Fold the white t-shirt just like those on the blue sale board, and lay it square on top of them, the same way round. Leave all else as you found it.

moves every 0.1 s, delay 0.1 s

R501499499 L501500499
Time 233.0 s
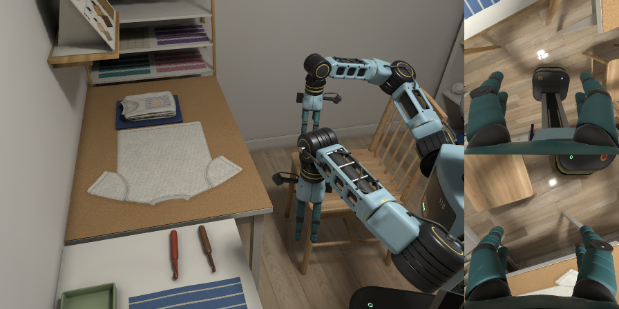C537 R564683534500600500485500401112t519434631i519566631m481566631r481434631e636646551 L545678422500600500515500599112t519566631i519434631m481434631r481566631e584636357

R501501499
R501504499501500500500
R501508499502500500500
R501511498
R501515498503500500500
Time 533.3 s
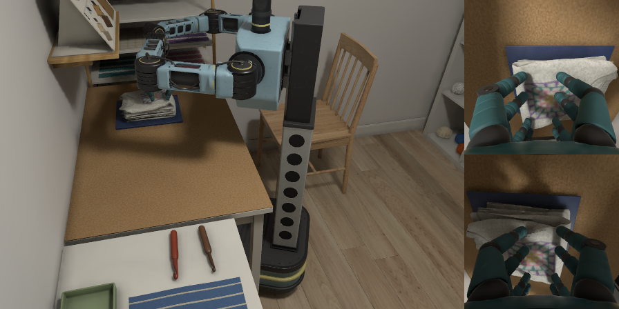C537 R417688623495600498596505527043t519470631i519530631m481530631r481471631e478639674 L423688597494600500403494478043t519530631i519471631m481470631r481530631e437628521

R502507499 L501507500
R502507499500499501500 L501507500
R501507500 L501508499
R502507500r500499500 L502508499
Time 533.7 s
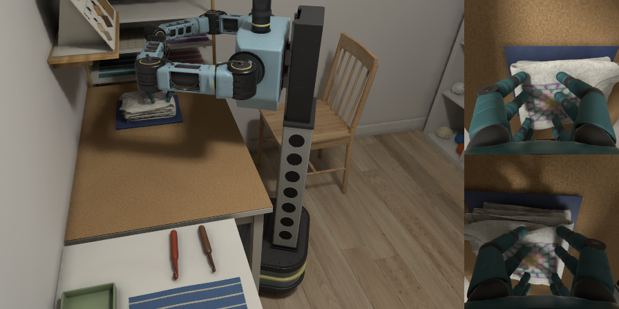C537 R417691623495600497596505527043t519470631i519530631m481530631r481471631e478640674 L424691597494600500403494478043t519530631i519471631m481470631r481530631e437630522

R502507500 L502507499500500501500
R502507499 L502507499
R501506499 L501506500
R501505499 L501505500
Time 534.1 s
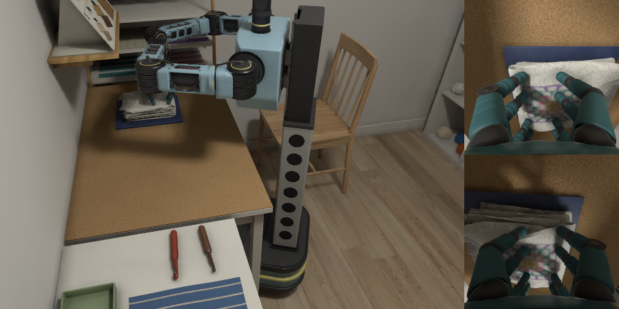C537 R417693624494600497596506528043t519470631i519530631m481530631r481470631e478641675 L424693597494600500403494478043t519530631i519471631m481470631r481530631e437631522

hold
R501502500 L501502499
hold
Li500499500m500499500
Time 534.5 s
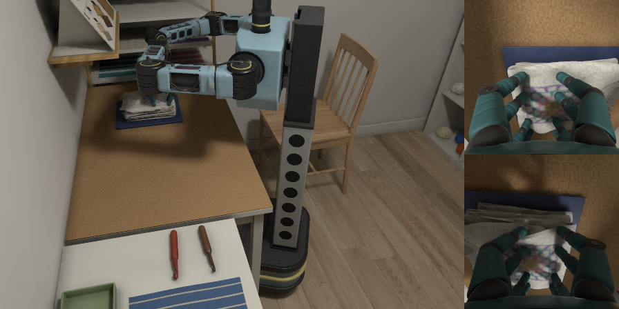C537 R417695624495600497596506528043t519470631i519530631m481530631r481470631e479642675 L424695598494600499403494478043t519530631i519471631m481471631r481530631e437631522

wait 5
Rm500501500 Lm500499500
R501500499m500501499
R501501499 L501501499
hold
Rm500501500
R500501499 L501501499
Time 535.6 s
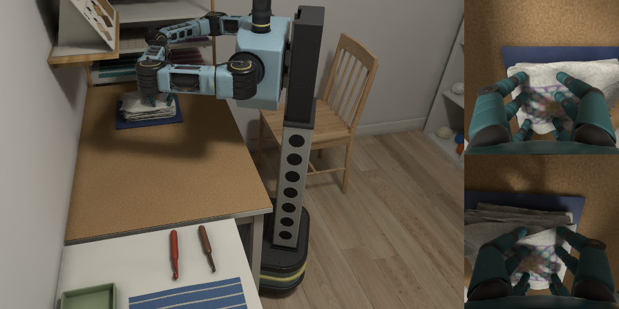C537 R417695624495600497596506528043t519470631i519530631m481530630r481470631e479642675 L424695597494600499403494478043t519530631i519470631m481470631r481530631e437631522

Lm500498501
Ri500501500 L500501499
R501501499m500501501 Li500499500
L500501500
Ri500500499 L501501500
Rt500499500 Lt500501500m500499500
Rr500500499 L501501499i500499500
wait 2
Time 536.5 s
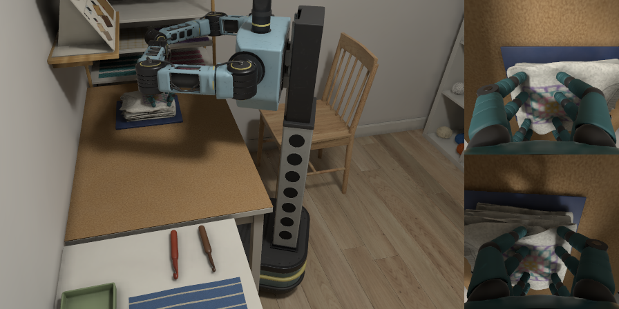C537 R417695624495600497596506528045t519470631i519531630m481530631r481470631e479642675 L424695597494600500403494478044t519530631i519470631m481470631r481530631e437632522

R501499500 L501499499
R501496500i500500501m500502501r500499501 L501496499t500501500i500498500m500498500r500502500
R501491500500501501500 L501492499
R501487500t500498500i500502501m500504500r500497500 L502487500t500504500i500496500m500496500r500503500
R502482499r500498500 L502482500t500502500i500496500m500496500
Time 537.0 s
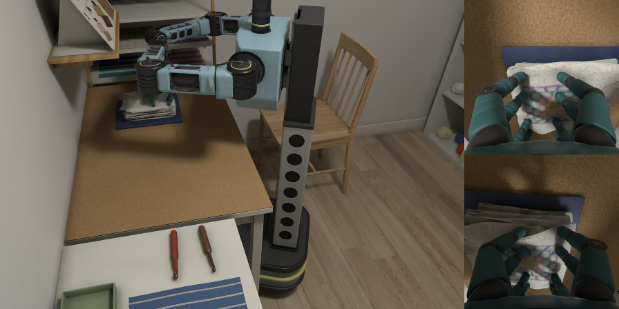C537 R417694624494600497596506528045t519469631i519531631m481531632r481470631e479642675 L424694597494600500403494478045t519531631i519469631m481469631r481531631e437631522

R502479499501500500500t500494500i500506500m500505499r500494500 L503478499t500505500i500494500m500493500r500505500
R503477499i500505500 L503477499i500496500m500496500
R503476499t500495500i500506500m500504500r500494500 L503476499t500506500i500495500m500495500r500506500
R503476500t500495500i500505500m500505500r500494500 L503476499500500499500t500505500i500495500m500496500r500506500
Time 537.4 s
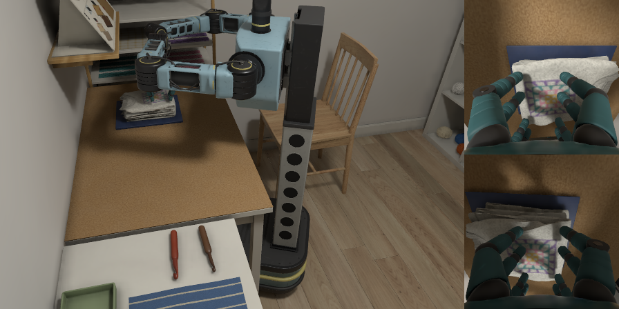C537 R418688624494600498596506527055t519464631i519535631m481536631r481465631e479640675 L425688598493600500403494478055t519536631i519464631m481464631r481535631e437629522

R503476500t500495500i500506500m500506500r500494500 L504476500t500505500i500495500m500495500r500506500
R504476500t500494500i500507500m500507500r500494500 L504476500t500506500i500494500m500494500r500507500
R504476499t500495500r500495500 L504476499t500505500i500495500m500494500r500506500
R504478499t500494500i500506500m500506500r500494500 L504478499t500506500i500494500m500494500r500506500
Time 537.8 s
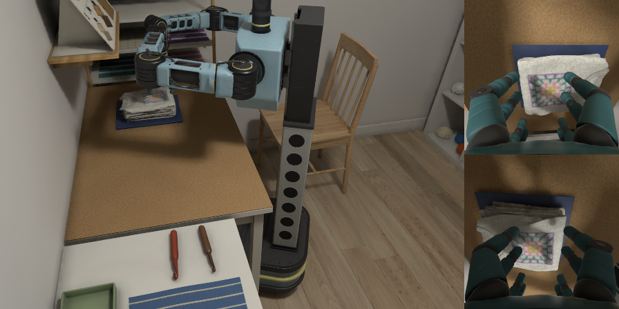C537 R419681624494600498596506528068t519458631i519542631m481542631r481458631e478637676 L425680598494600500403494478068t519542631i519458631m481458631r481542631e437625522

R504480499500500499500t500495500i500505500m500505500r500494500 L504480499t500505500i500495500m500495500r500505500
R503485499r500496500 L503484499i500496500
R502489499 L503489500
R502493499
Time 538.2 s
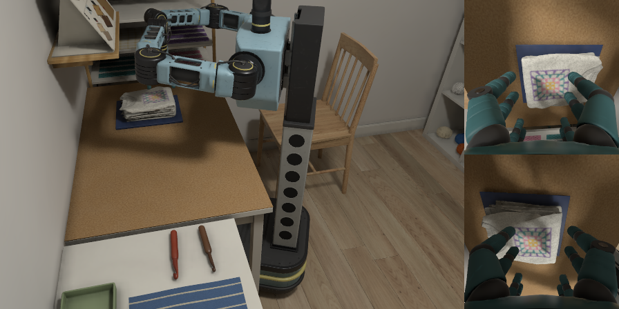C537 R420675624494600498596506528079t519452631i519547631m481547631r481453631e478634676 L426675598494600500403494478079t519548631i519453631m481453631r481547631e437622522

hold
L501498499
hold
hold
hold
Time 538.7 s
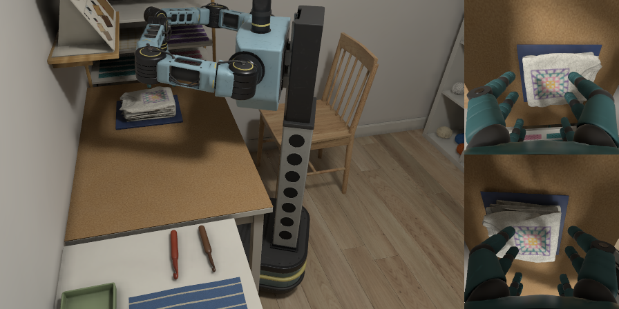C537 R420674624495600498596506528079t519452631i519548631m481548631r481452631e478634676 L426673598494600499403494478079t519548631i519452631m481453631r481547631e437622522

hold
B495499500
B486498501
B476497502
B467496502
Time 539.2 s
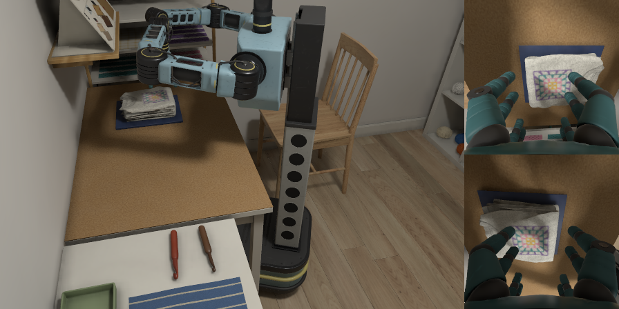C537 R422674624495600498596505528079t519452631i519548631m481548631r481452631e480634675 L429674597495600499403495478079t519548631i519452631m481453631r481547631e440622522

B458495502
B449494503
B443493504
B438492504
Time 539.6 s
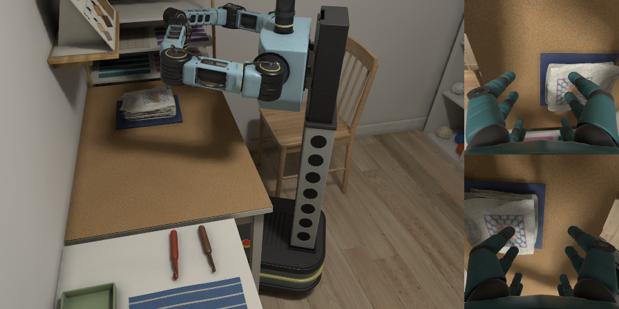C537 R442674621495600498596505528079t519452631i519548631m481548631r481452631e497634674 L449674595495600499403495477079t519548631i519452631m481453631r481547631e457622519

B434492504
B431491504
B430491504
B430491505
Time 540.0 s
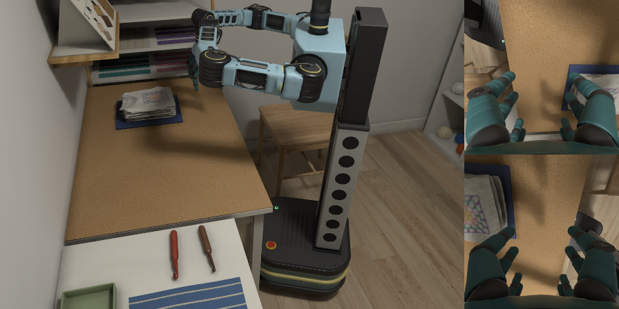C537 R469674618495600498595506530079t519452631i519548631m481548631r481452631e523634671 L477673592494600499403494476079t519548631i519452631m481453631r481547631e485622517

B432492505
L500500499 B436492504
B441493503
B446493503
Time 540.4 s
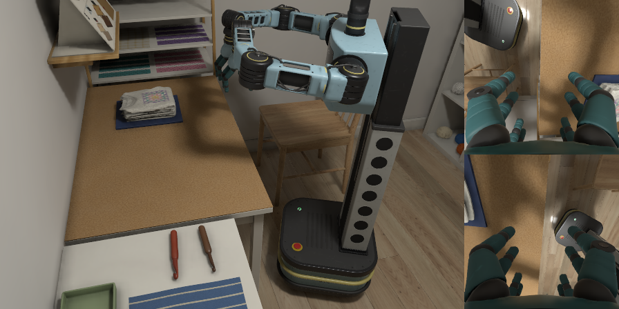C537 R497673615495600498595506531079t519452631i519548631m481548631r481452631e550634669 L505673589494600499403494475079t519548631i519452631m481453631r481547631e515622514

B453494503
B462495503
B472497502
B481498501
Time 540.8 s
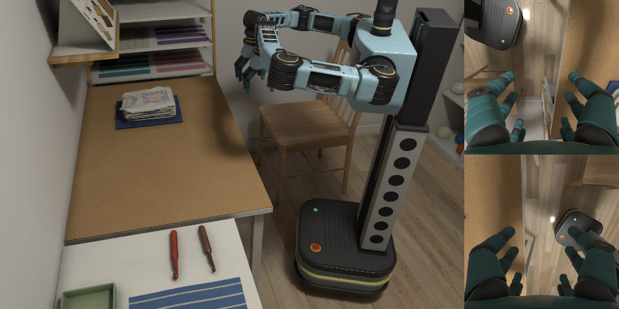C537 R516673614495600498595506532079t519452631i519548631m481548631r481452631e570634668 L524673588494600499404494474079t519548631i519452631m481453631r481547631e535622512

hold
hold
hold
hold
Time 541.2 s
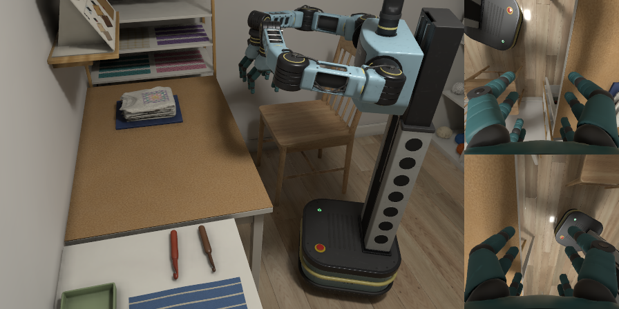C537 R518674613495600498595505532079t519452631i519548631m481548631r481452631e574634667 L526674587495600499404495474079t519548631i519452631m481453631r481547631e540622512

hold
R503500500
R503503501499501501500 L502499498
R502507503497501501500 L501500497
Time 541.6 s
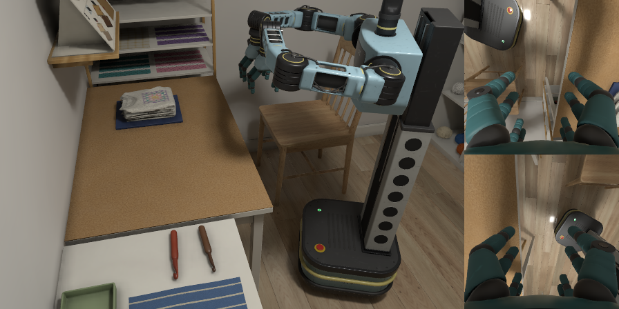C537 R519674613495600498595506532079t519452631i519548631m481548631r481452631e575634667 L527673587494600499404494474079t519548631i519452631m481453631r481547631e540622512

R503509505496501501500 L502500497
R505512506495501501500 L503500496
R506514508494502500500t500501500i500499500m500498500r500501500 L504500496
R508518510493503500500t500501500i500500499m500500499r500500499 L504500495
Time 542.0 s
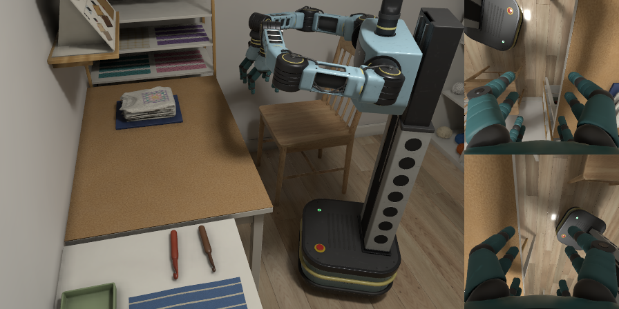C537 R519677615494600494595508530079t519452631i519548631m481548631r481452631e577635670 L527674587494600499404494474079t519548631i519452631m481453631r481547631e540622511

R509521511492503501500i500499500m500498500r500501500 L504500494
R511525513490503502500i500501500m500501500r500499500 L505500494
R513527515489504502500i500500501r500500501 L506499493
R515530517487505502500i500499500m500501500 L506499492
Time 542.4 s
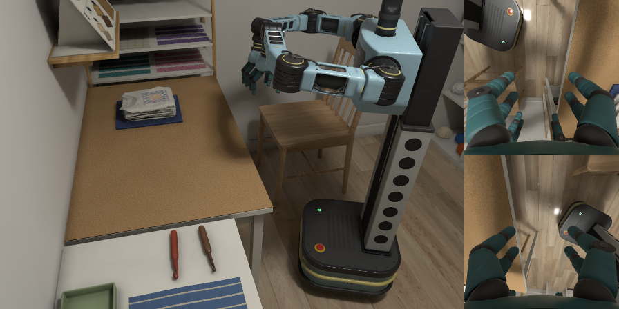C537 R522684618492599485596512526078t519453631i519547631m481547631r481453631e583639675 L528674585494600499404494474079t519548631i519452631m481453631r481547631e540622510

R517533519487506502500m500498500r500502500 L507500491
R520535520486507503500i500499500m500499500r500501500 L507500490
R522537520486508503500m500499500r500499500 L508500489
R523537520486509504500r500500499 L508500488
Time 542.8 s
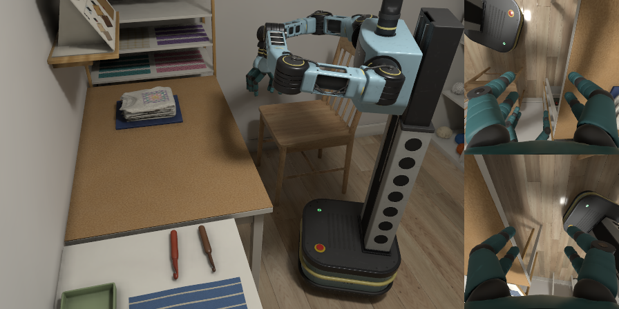C537 R527694624489595471597517518077t519453631i519546631m481546631r481454631e595643682 L530674583494600499404494474079t519548631i519452631m481453631r481547631e540622507

R524537520486510505500m500499500r500500499 L509500488
R525536520487511505500t500504500i500494500m500493500r500506500 L509500487
R526536520488511505500t500500499i500501500m500499500r500501500 L509500487
R527535519489512506500t500501500i500500499m500501500 L510500487
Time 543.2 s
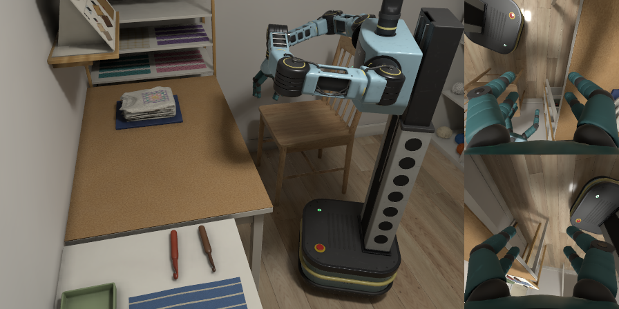C537 R534706630480589459597523505073t519455631i519544631m481543631r481455631e609644688 L532674579494600500404494474079t519548631i519452631m481453631r481547631e540622503

R528535519490512506500 L510500487
R529534518491513506500 L509500487
R530534518492514506500m500501500 L509500487
R531533517493515506500m500499500 L509501487
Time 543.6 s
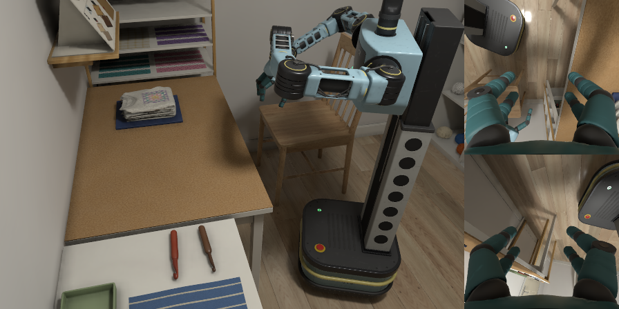C537 R542717636469582452595529489074t519455631i519545631m481545631r481455631e622641690 L535674576494600500404494474079t519548631i519452631m481453631r481547631e540622500

R531532517495515507500i500499501m500499500r500501500 L509501487
R532531516496516507500 L509500487
R532530515497516506500t500501500i500497500m500498500r500502500 L510500487
R533530514498517506500i500499500m500499500r500501500 L509500487
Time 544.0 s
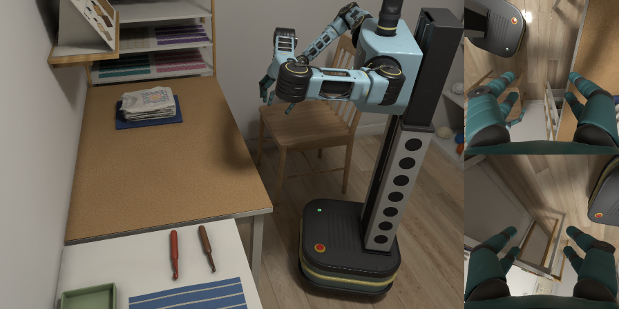C537 R551727641456577453590534472074t519455631i519545631m481545631r481455631e629637691 L538674572494600500404494474079t519548631i519452631m481453631r481547631e541622496

R532528513499517506500t500500499r500501500 L509500488
R533527513501517505500t500501500 L509500488
R533526513503518505500 L509500487
R534526514504519504500 L510500487
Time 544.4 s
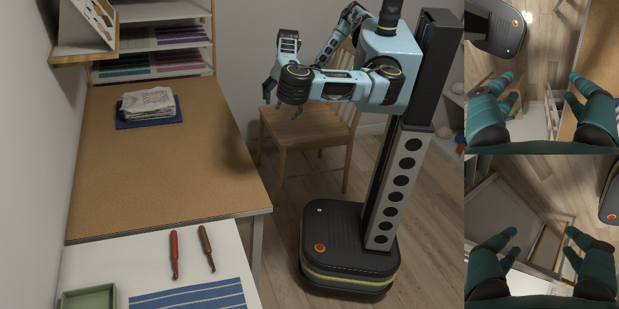C537 R560736646444573461581539456072t519456631i519544631m481544631r481456631e633636691 L540674568494600499404494474079t519548631i519452631m481453631r481547631e541622493

R535527514505519503500m500499500 L509500487
R536526513506520502500 L509501487
R536524512507520502500i500499500r500501500 L509501487
R535523511508520501500 L509501487
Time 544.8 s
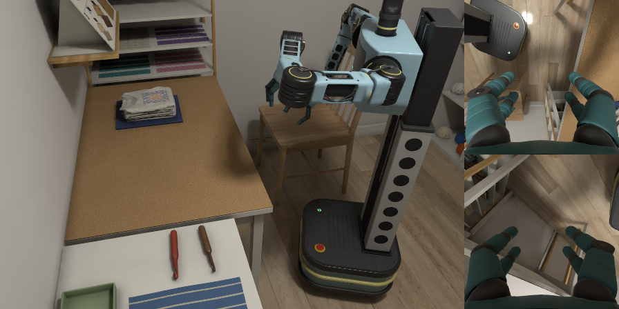C537 R572745651434572480567545440071t519456631i519544631m481543631r481456631e634639690 L543675564494600500404494474079t519548631i519452631m481453631r481547631e542623488

R535522510509520501500m500499500 L510500487
R535521509510520500500t500501500 L510500487
R535520509510520499500t500501500r500501500 L509500487
R535519508511520499500 L509500487
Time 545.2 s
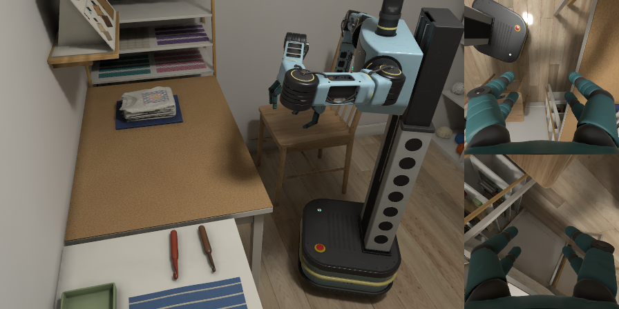C537 R581751655431572498554550433070t519457631i519543631m481543631r481457631e634644689 L546675561494600499404494474079t519548631i519452631m481453631r481547631e543623485

R536519507511520498500m500499500e495529492 L509500488
R535518507512521498500t500501500i500499500 L509500488
R535517506513521498500m500499500r500501500 L509500488
R535516506513521497500 L509500487
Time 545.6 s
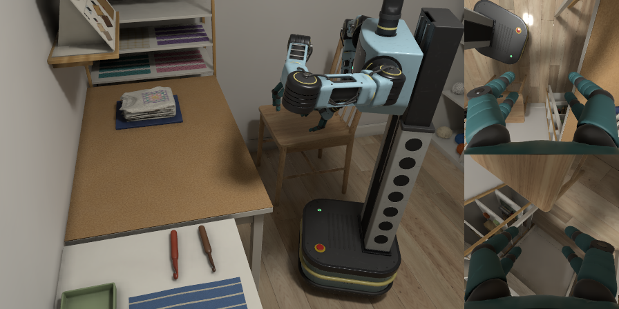C537 R592757658434572522540558429069t519458631i519543631m481542631r481458631e633652687 L549675557494600499404494474079t519548631i519452631m481453631r481547631e544623482

R535515505514520497500i500499500m500499500r500501500 L510500487
R535513505514520497500 L510501487
R535512504515520497500i500499500m500499500r500501500 L509501487
R535511503515521497500t500501500 L509501488
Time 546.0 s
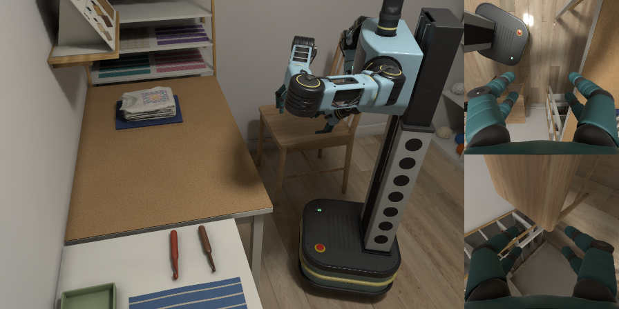C537 R603762661443569545527567431068t519458631i519542631m481542631r481458631e633662683 L551675554494600500404494474079t519548631i519452631m481453631r481547631e546623478

R535511503516521496500t500500499 L508500488
R534509502516520496500t500504500i500494500m500494500r500506500 L508500489
R533508502516519496500t500501500i500499500m500499500r500501500 L508500490
R531506501516518496500 L507500491
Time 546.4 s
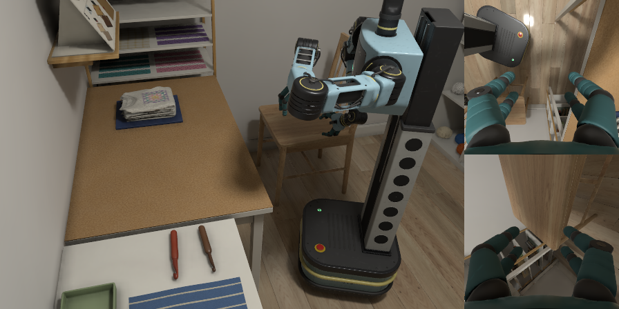C537 R614765663458561567515578439063t519460631i519540631m481539631r481461631e634672676 L554675550494600500404494474079t519548631i519452631m481453631r481547631e547623475

R529504500515517497500 L507500492
R526502499513515497500i500501500 L506500492
R523501498512514497500 L505500493
R520501499511512497500 L505500494
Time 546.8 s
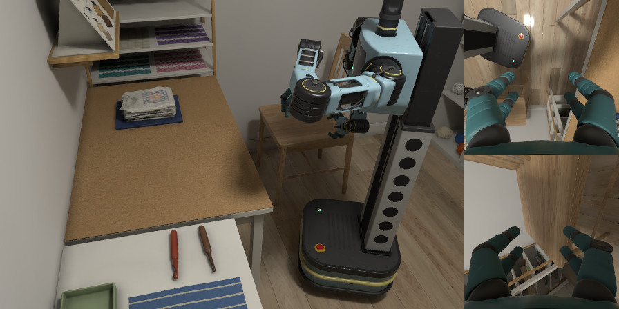C537 R624766664472550582509586450064t519460631i519540631m481540631r481460631e636680669 L556675548494600500404494474079t519548631i519452631m481453631r481547631e548624473

R517500498510510498500 L504500495
R514499498508508498500 L504500496
R512499498506507498500 L503500496
R509499499505505499500 L503500497
